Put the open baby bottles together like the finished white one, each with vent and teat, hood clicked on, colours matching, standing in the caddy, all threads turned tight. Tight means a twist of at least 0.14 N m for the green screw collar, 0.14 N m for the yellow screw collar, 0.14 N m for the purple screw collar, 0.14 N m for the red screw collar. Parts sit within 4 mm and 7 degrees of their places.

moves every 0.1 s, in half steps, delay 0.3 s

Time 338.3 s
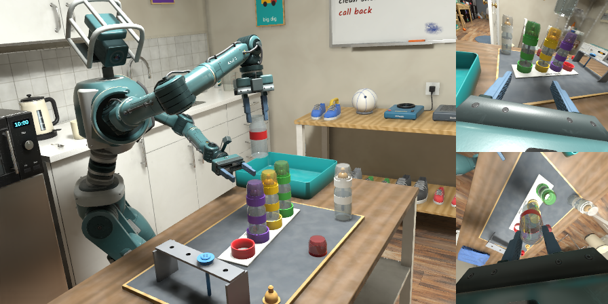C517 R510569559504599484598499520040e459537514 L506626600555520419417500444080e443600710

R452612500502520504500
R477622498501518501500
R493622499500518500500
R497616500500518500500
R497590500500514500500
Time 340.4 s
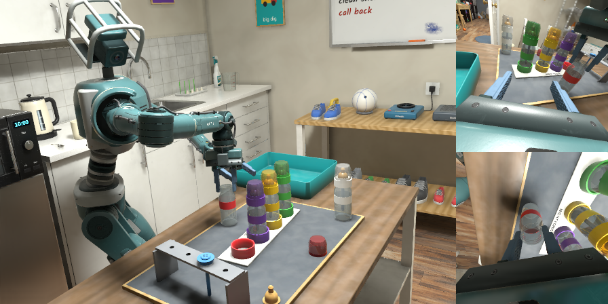C517 R489623559499599485599500490040e451556505 L506627600555520419417500444080e444600710

hold
hold
hold
R500498500
R500484500501500501500
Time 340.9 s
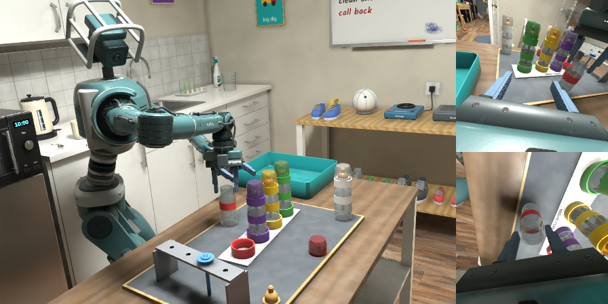C517 R489623559499599485599500490052e451556505 L506627600555520419417500444080e444600710

R501462496506500500500
R506436484514500499500
R510420474521500497500
R510434474520500499500
R506462481514500499500
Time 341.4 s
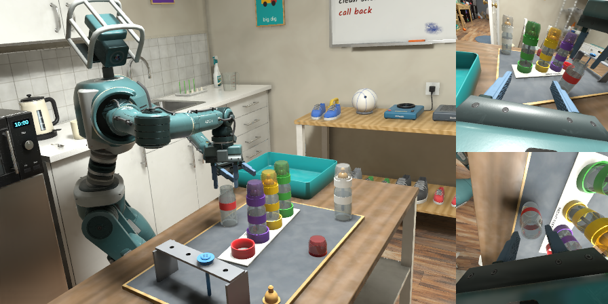C517 R490613557499600492599500490052e447556503 L506626600555520419417499444080e444600710

R504484490 L500500500500498500500
L500500500
hold
hold
hold
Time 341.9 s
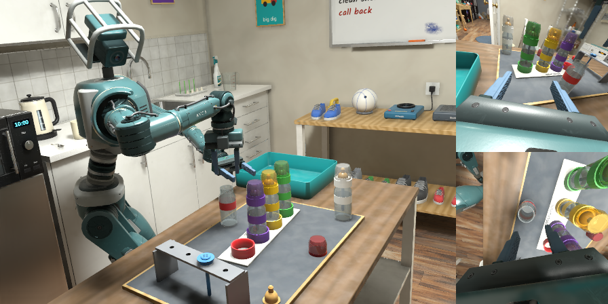C517 R491605554500600501599500490052e439558499 L506627600556520419418500443080e444600710

hold
B498498501
B490493505
B479486510
B469479515
B461473519
B455469522
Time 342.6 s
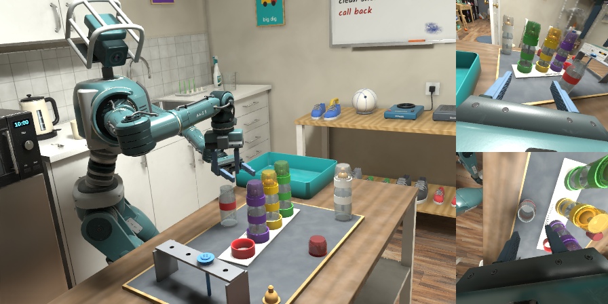C517 R490606553500600500600500491052e438558496 L504627599556520420418499442080e439600707

B452467524
B452466524
B454467523
B458470521
B464475518
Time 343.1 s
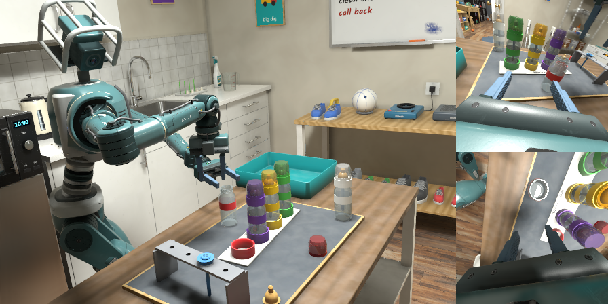C517 R477605539500600500600500499052e430558479 L488626587563520424423500436080e414600689

B472481514
B483488509
B493495504
hold
hold
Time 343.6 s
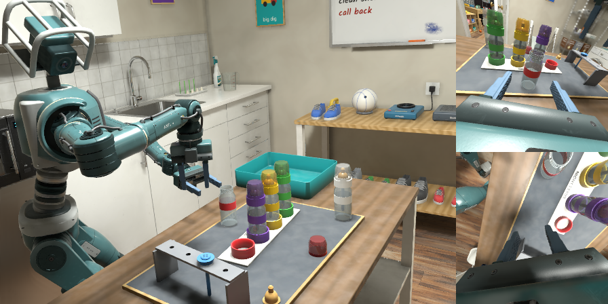C517 R468605527500600501600500505052e425558465 L475626575568520429428500431080e396600673

hold
hold
hold
hold
R502488493500496500500 L503508495
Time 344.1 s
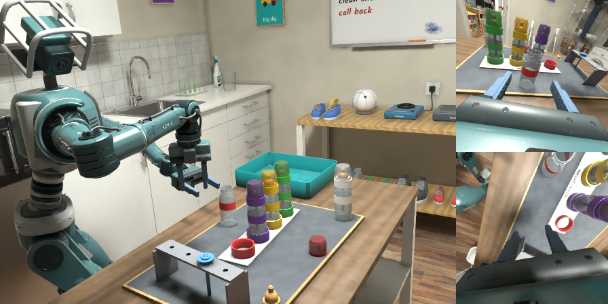C517 R468605527500600500600500506052e425558465 L475626575568520429428500431080e396600673

R502476480500492500500 L508518488
R507478448500488500500 L515530480
R512490413500482500500 L518536475
R516506392500478500500 L517532476
R515518388498476501500 L510522484
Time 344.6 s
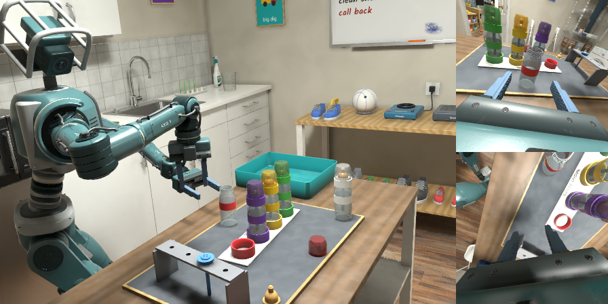C517 R469602519500600501599500513052e422559463 L477631572568520429428500431080e396604670

R516522387498476501500e453528487 L505510493
R516526387498474501500
R516530387500474500500
R516532389498476501500
R513540399497476500500e479510496
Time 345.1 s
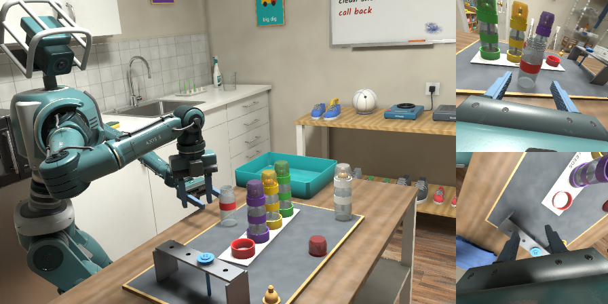C517 R473606492500600501595500533052e408567458 L479635569568520429428500431080e395608663

R513546415499478498500e486512499
R509544444500484500500
R506534472497490500500 L500502500
R504520492497494500500
L500500500
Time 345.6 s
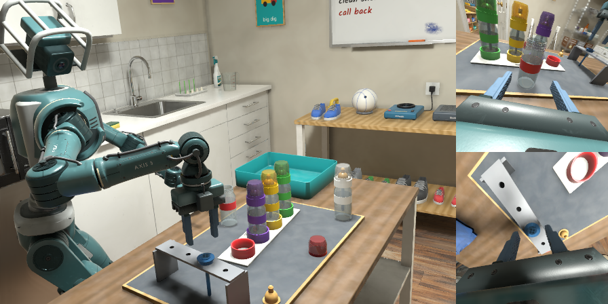C517 R477617467500600501586500551052e403569457 L479635569568520429428500431080e395608664

hold
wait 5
R501508502
R501518502502500499500
R502526499
R499528498
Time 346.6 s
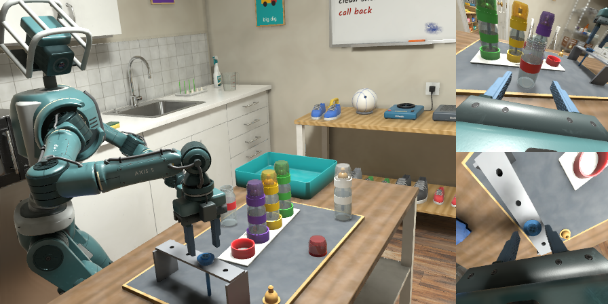C517 R477620466500600500585500553052e403569457 L479635569568520429428500431080e395608663

R500520500
R500510500500500500483
hold
hold
R501500502
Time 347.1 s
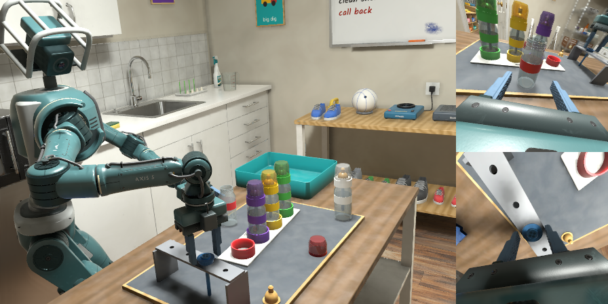C517 R477625466500600500585500553052e403569457 L479635569568520429428500431080e395608663

R501498502 L502500499
R500482500 L512502496
R500460500 L522506490
R500426500500500500497 L529510479
R500398500e513500503 L536510468
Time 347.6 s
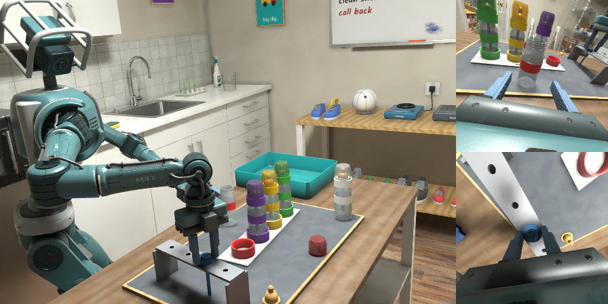C517 R477624466500600500585500553038e403568457 L480635569568520429428500431080e396608662

R500382500501494502500 L538510461502500499500
R501384502501488502500 L537510463
R507408502500482500500 L524508473
R513436503500480500500 L513506484
R514448501498480501500 L510504490
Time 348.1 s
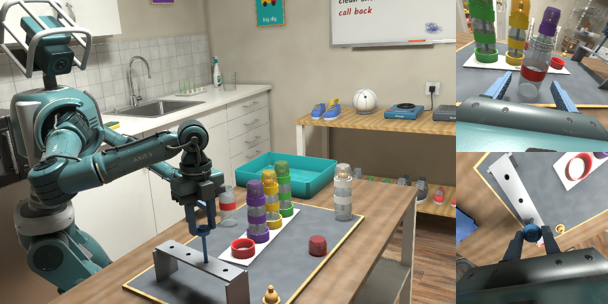C517 R477597466501600501582499557037e407567458 L490638560568520429427501431080e399609648

R515452506498480501500e523468507 L510502490e500500487
R516464526500478500500e521466506 L508502494e504498489
R516474549500476500500e522472508 L505500496e502496490
R517476559500476500500e526478510 L503500497500500500467e501498492
R515484578500468500500e530486512 L502502499e499500496
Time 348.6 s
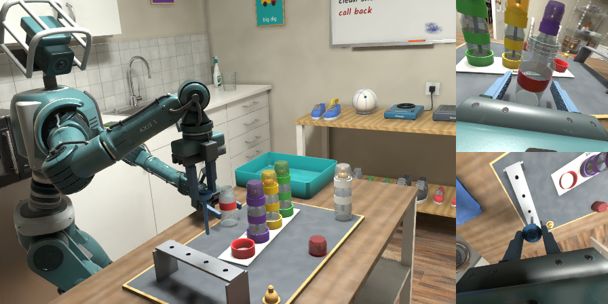C517 R481583469500600500570500571037e414560459 L493639557568520429428501431080e400609642

R512496606500458500500 Le502500499
R511502625500454500500
R509506629500452500500 L500500500
R508506627503452500500
R508506627503452500500
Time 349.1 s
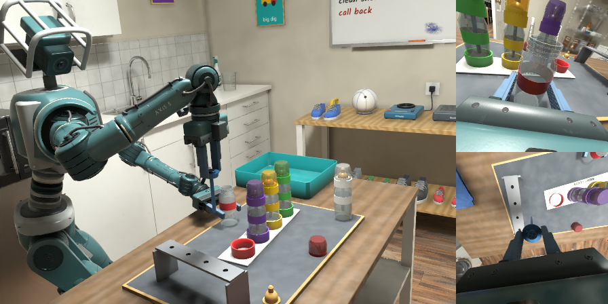C517 R484580490500600500547500588037e423557464 L493639557568520429428501431053e400609641

R508506627500452500500 L500500500500500500495
R508508627500452500500
R508508627500452500500e566494565 Le500502500
R508510627502452499500e558474569
R507516623502454499500e550472565
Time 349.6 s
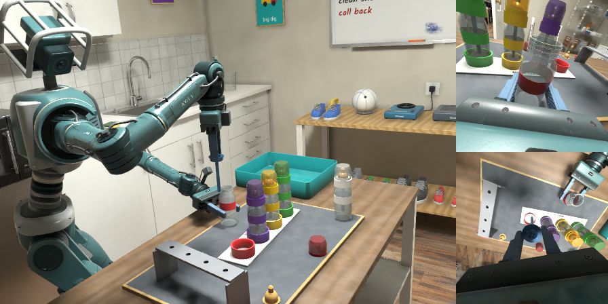C517 R486582524500600500503500600037e442559477 L493639557568520429428501431051e400609641

R507528613500456500500e546486566
R504536581500464500500e533498553
R502538544500476500500
R503524516503488500500
hold
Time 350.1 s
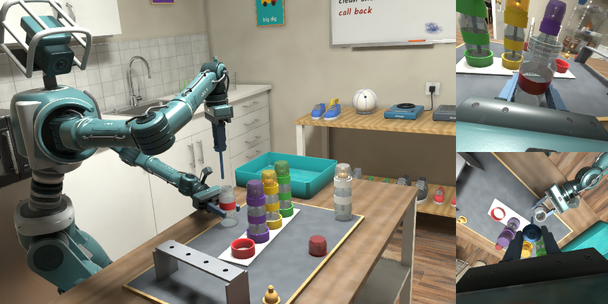C517 R488587556500600500461500592037e455555494 L493639557568520429428501431051e400609641

hold
hold
R505514496
R508532494
R508558494
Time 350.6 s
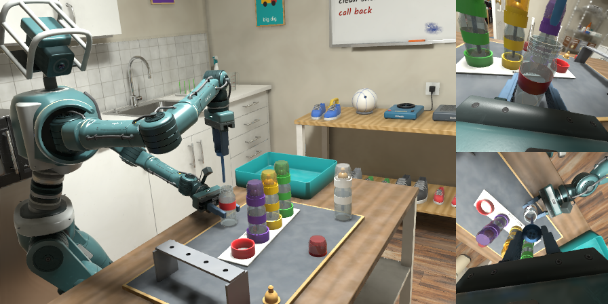C517 R488591560500600501454499589037e455556495 L493639557568520429428501431051e401609642

R502580496
R500590497499500498500
R500584500
R500562500
R500540500
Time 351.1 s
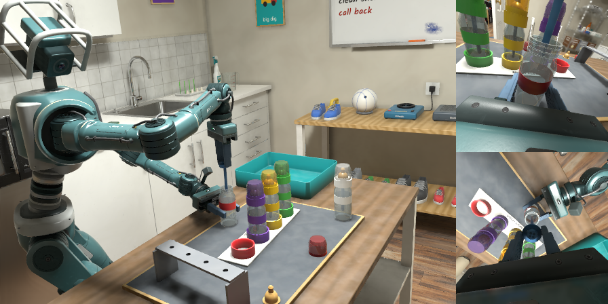C517 R489605559500600501454499589037e454562493 L493639557568520429428501431051e401609642

R500524500
R500518500500500500511
R500510500
hold
hold
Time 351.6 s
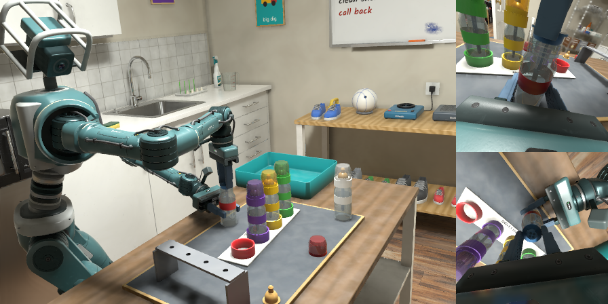C517 R489618559500600500454500589037e454566493 L493639557568520429428501431051e401609642

R500498500
R500482497
R500468487500502500495
R499468454502506499500
R496476419502508496500e457480437
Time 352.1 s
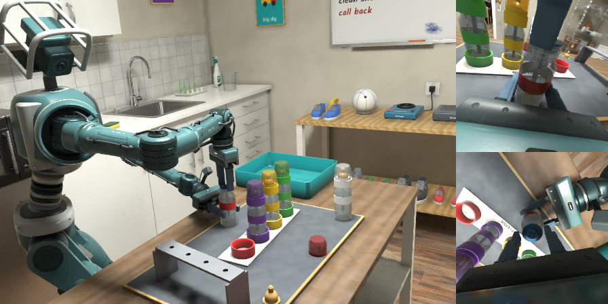C517 R489618559500600500454500589048e454566493 L493639557568520429428501431051e401609642

R494492391502510496500
R493510380502512496500
R496522374502514496500
R502524372502514496500
R509524374500512497500
